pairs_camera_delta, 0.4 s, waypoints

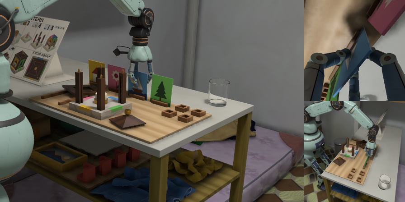R -50 -69 1678, -4 95 29, 63 -20 75, 17, tips 0 -16 146, 14 8 146, -15 8 146. Base. Camera 1298, 4 -95 -30

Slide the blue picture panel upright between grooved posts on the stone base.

position x=-1 y=+8 z=+2 rotation rx=+0.1 ry=+0.0 rz=-0.1 grip=-12 thumb thumb_x=+0 thumb_y=+5 thumb_z=+0 index index_x=-5 index_y=-3 index_z=+0 middle middle_x=+5 middle_y=-3 middle_z=+0
